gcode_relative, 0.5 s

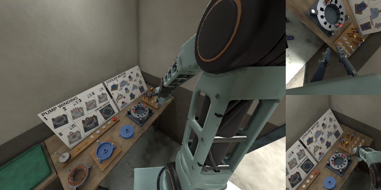R 488 -13 172, 41 -1 -91, 86 33 39, 24. Base. Camera 3 131 696, 74 -4 -67, -5 -100 0

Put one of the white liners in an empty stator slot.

M100 (base) 52.0 -82.7 9.1
